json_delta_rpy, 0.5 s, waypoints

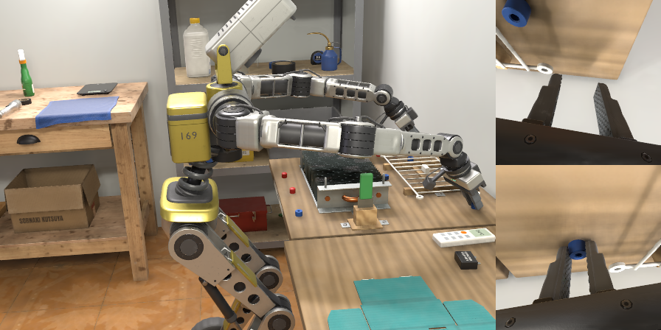R 689 -234 15, 50 11 -86, -21 98 0, 18. L 716 203 50, 62 -18 -77, 28 96 0, 38. Base. Camera -20 -1479 654, 7 93 -36, 99 -10 -5

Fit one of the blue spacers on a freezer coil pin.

{"right": {"position": {"x": -54.2, "y": 12.1, "z": 64.7}, "rotation": {"roll": -0.1, "pitch": -0.1, "yaw": -2.9}, "grip": 0.00}, "left": {"position": {"x": -35.3, "y": -36.3, "z": 11.9}, "rotation": {"roll": 1.4, "pitch": 7.2, "yaw": 2.5}}, "base": {"forward": -0.1, "left": 0.0, "turn_left": 0.0}}
